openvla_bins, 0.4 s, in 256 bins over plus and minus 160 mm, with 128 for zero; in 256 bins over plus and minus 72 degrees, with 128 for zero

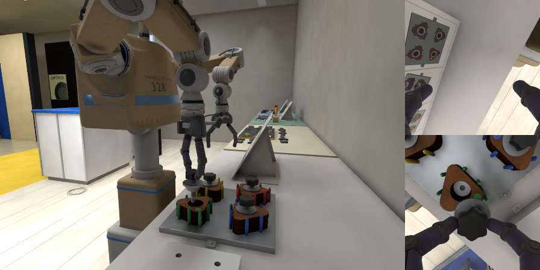R -24 95 595, -1 99 16, 47 15 -87, 33, tips 0 -25 145, 0 24 146. L 87 43 1034, 0 99 17, -99 2 -12, 102, tips 0 60 146, 0 -59 147. Base. Camera 352, 0 -99 -17

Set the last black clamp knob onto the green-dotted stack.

132 158 154 128 102 124 36 128 128 128 128 128 128 128 128 129 128 128 128 206 128 128 128 128 128 128 128 128 128
